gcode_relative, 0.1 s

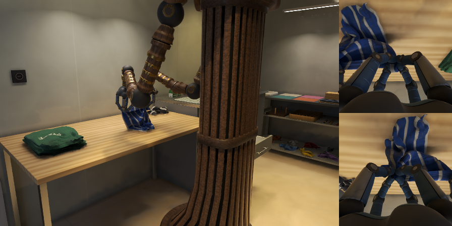R 655 -59 961, 19 0 -98, 69 71 13, 9, tips 0 -16 174, 12 -1 172, -1 13 172, -13 -1 172. L 652 133 960, 20 0 -98, -68 72 -14, 2, tips 0 11 175, 9 1 173, 2 -10 174, -10 3 174. Base. Camera -752 1102 1319, 68 -70 -22, -71 -70 0

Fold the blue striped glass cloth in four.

T1 G91 G1 X8.7 Y0.1 Z-8.9 A0.0 B1.1 C0.3 S0.0
T2 G91 G1 X8.7 Y0.7 Z-9.4 A0.1 B1.0 C0.4 S0.0
